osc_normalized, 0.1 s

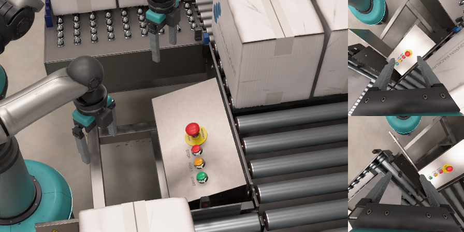R 397 59 936, 0 0 -100, 0 100 0, 80. L 349 369 956, 1 1 -100, -3 100 1, 62. Camera 966 -435 1944, -37 51 -78, 81 58 -1

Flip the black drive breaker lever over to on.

[0.000, 0.000, 0.000, 0.000, 0.000, 0.000, -1.00, -0.019, 0.004, -0.134, 0.008, -0.025, 0.046, 0.45]
